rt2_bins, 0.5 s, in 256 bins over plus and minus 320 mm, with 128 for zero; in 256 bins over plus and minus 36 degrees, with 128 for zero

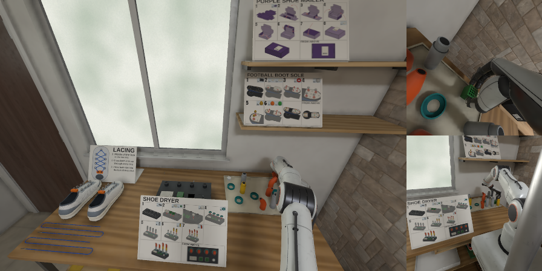R 747 -376 53, -16 -6 -99, 10 -99 4, 37, tips 22 37 177, 34 95 178, 9 95 178, -14 57 93, -31 56 84. Base. Camera 34 162 854, 88 7 -46, 8 -100 0

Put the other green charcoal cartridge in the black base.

0 128 128 139 128 128 128 217 128 133 127 128 125 127 128 125 127 128 128 125 128 129 126 128 128 128
